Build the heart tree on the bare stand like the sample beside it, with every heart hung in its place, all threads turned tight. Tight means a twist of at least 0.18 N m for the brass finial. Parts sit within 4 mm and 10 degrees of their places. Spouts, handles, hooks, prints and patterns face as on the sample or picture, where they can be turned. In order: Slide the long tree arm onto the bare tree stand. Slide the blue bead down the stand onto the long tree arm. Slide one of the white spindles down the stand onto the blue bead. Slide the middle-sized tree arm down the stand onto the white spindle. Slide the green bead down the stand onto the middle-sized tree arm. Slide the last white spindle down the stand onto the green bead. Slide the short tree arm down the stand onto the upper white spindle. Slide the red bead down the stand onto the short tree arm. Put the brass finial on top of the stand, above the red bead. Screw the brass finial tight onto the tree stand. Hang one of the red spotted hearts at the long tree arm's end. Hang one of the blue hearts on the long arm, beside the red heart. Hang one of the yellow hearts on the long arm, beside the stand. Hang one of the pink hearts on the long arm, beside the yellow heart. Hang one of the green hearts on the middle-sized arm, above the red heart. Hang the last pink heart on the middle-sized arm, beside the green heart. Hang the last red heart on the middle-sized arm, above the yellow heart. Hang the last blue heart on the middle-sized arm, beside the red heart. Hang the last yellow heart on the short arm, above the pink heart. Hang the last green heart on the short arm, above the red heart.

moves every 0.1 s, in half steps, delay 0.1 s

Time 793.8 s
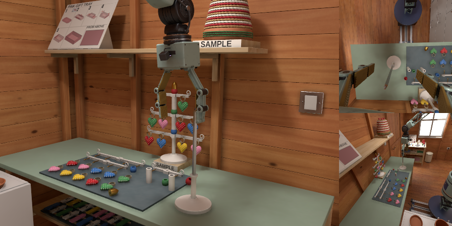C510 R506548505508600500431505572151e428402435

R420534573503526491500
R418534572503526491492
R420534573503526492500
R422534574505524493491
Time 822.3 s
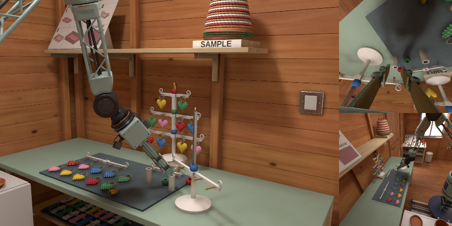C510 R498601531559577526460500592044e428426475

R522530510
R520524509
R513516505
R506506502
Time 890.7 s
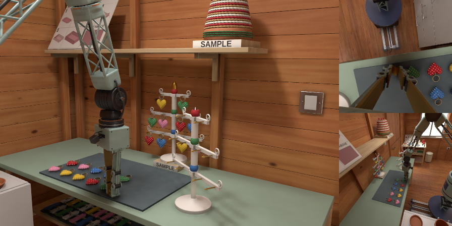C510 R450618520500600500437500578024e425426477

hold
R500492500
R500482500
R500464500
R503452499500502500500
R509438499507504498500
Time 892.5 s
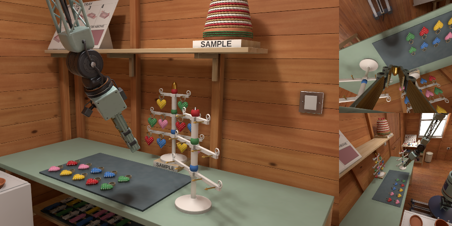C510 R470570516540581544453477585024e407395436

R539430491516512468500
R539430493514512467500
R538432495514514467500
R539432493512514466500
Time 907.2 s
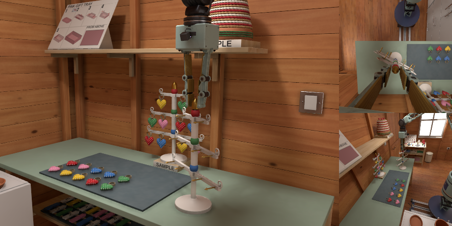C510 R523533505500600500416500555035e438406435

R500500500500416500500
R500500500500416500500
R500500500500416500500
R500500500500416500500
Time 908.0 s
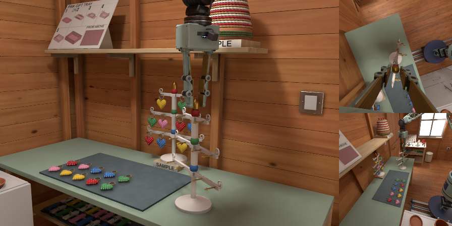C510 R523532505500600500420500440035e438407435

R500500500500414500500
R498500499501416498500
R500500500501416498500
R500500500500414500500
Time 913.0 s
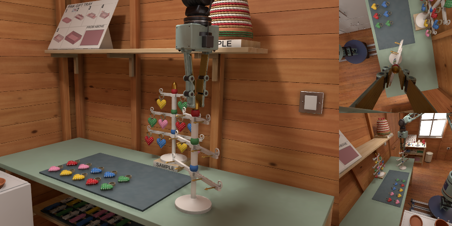C510 R523533505500600500588500547025e438406435

R500500500500586500500
R500500500500584500500
R500500500500584500500
R500500500500584500500
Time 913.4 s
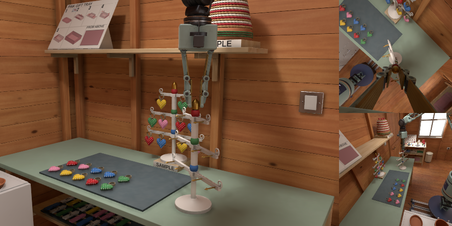C510 R523533505500600500599500487025e438406435

R500500500500586500500
R500500500500566500510
R500500500500534500509
hold
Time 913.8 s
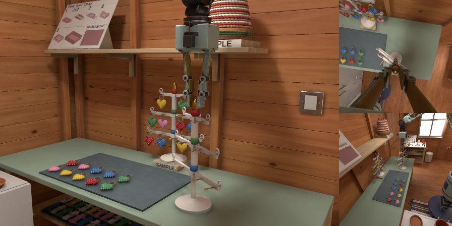C510 R523533505500600500579500439025e438406435

hold
hold
hold
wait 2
R500500500500466500500
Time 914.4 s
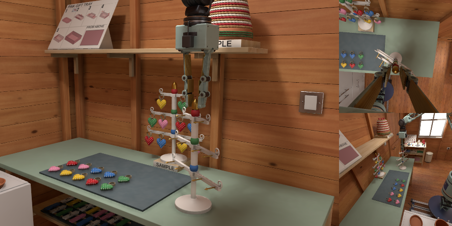C510 R523533505500600500579500438034e438406435

R500500500500432500500
R500500500500416500500
R500500500500414500500
R500500500500414500500
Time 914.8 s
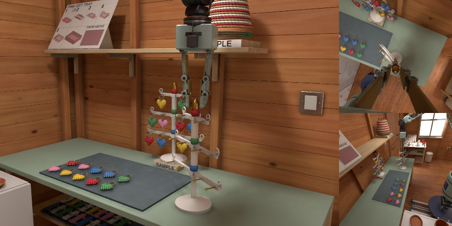C510 R523533505500600500598500480034e438406435

R500500500500414500500
R500500500500416500500
R500500500500416500500
R500500500500416500500
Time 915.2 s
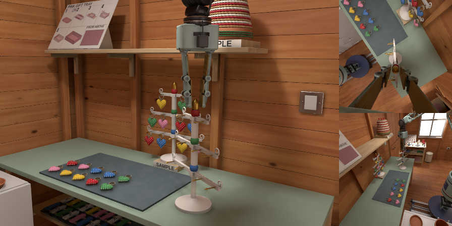C510 R523533505500600500591500540034e438406435

R500500500500416500500
R500500500500416500500
R500500500500414500500
R500500500500414500500
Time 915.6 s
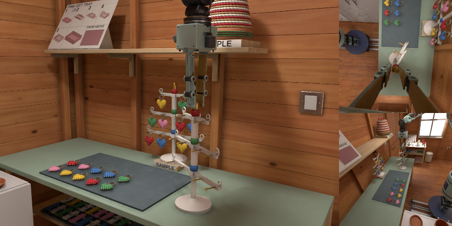C510 R523533505500600500552500585034e438406435

R500500500500416500500
R500500500500416500500
R500500500500414500500
R500500500500414500500
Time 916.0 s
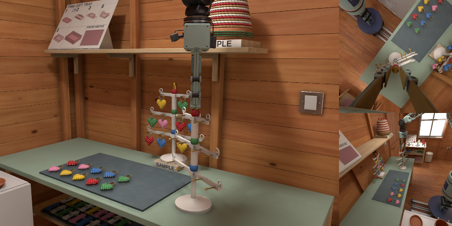C510 R523533505500600500493500600034e438406435

R500500500500416500500
R500500500500416500500
R500500500500416500500
R500500500500416500500
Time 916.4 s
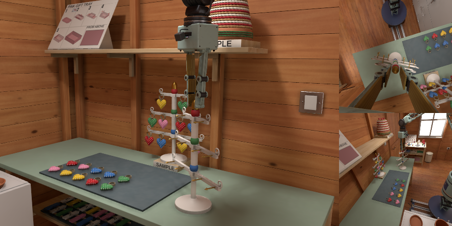C510 R523533505500600500436500577034e438407435

R500500500500416500500
R500500500500414500500
R500500500501414498500
R500500500501416498500
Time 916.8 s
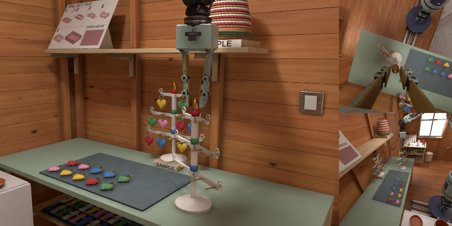C510 R523533505500600500404499526034e438406435

R500500500500416500500
R500500500500416500500
R500502500500416500500
R498500499500416500500
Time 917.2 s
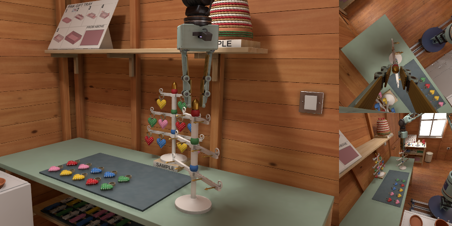C510 R523533505500600500406500466034e438406435

R500500500500416500500
R500500500500414500500
R500500500500416500500
R502500501500416500500
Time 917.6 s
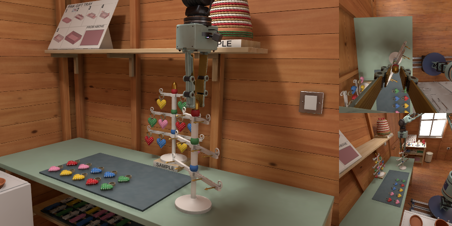C510 R523533505500600500443500418034e438407435

R500500500500416500500
R500500500500414500500
R500500500501414498500
R500500500500416500500
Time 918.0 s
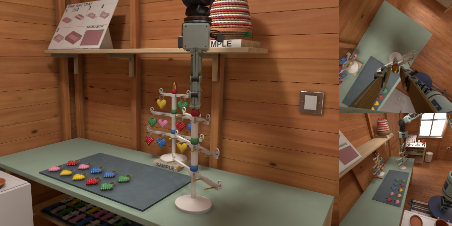C510 R523533505500600500501500400034e438407435

R498500499500434500500
R500500500500466500500
hold
hold
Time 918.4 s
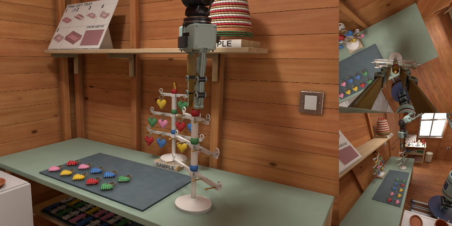C510 R523533505500600500538500408034e438406435

R502500501500502500483
hold
hold
hold
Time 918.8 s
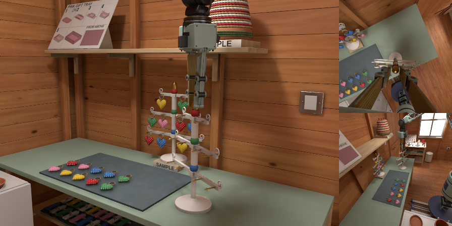C510 R523533505500600500537500407025e438407435

hold
hold
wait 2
R500502500500534500500
R500502500500568500500
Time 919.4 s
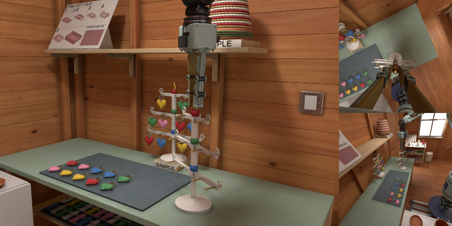C510 R523533505500600500530500405025e438407435

R500502500500586500500
R500502500500586500500
R500502500500584500500
R500502500500584500500
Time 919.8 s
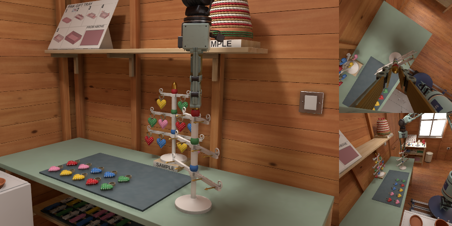C510 R523533505500600500469500405025e438407435

R500502500500586500500
R500502500500586500500
R500502500500584500500
R500502500500584500500
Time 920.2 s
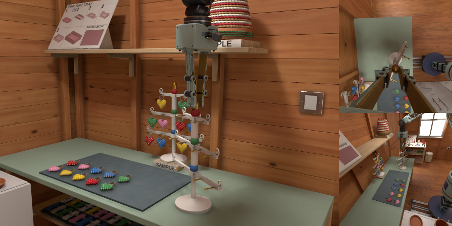C510 R523533505500600500420500440025e438406435

R500502500500584500500
R500502500500584500500
R500502500500586500500
R500502500500586500500
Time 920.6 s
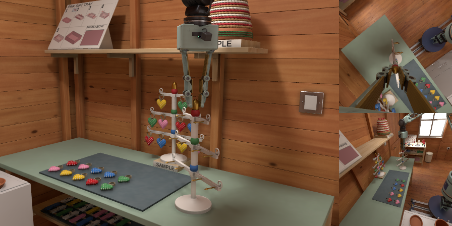C510 R523533505500600500400500497025e438406435

R500502500500586500500
R500502500500584500500
R500502500500584500500
R500502500500584500500
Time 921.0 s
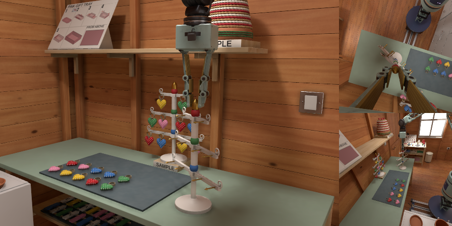C510 R523533505500600500417500555025e438406435

R500502500500586500500
R500502500500586500500
R500502500500584500500
R500502500500584500500
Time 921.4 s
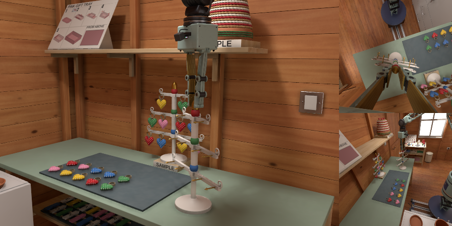C510 R523533505500600500464500593025e438406435

R500502500500584500500
R500502500500586500500
R500502500500586500500
R500502500500584500500
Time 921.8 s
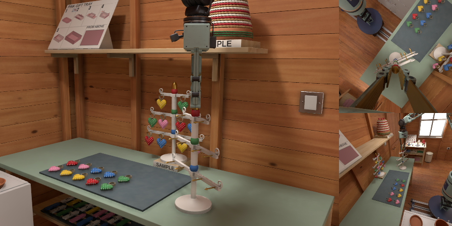C510 R523533505500600500525500597025e438406435

R500502500500584500500
R500502500500584500500
R500502500500586500500
R500502500500586500500
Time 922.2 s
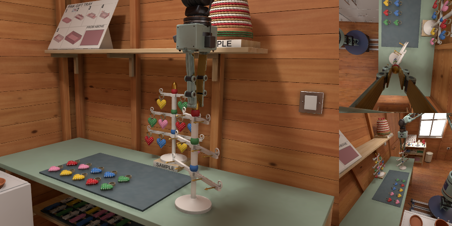C510 R523533505500600500576500565025e438406435

R500502500500586500500
R500502500500584500500
R500502500500584500500
R500502500500584500500
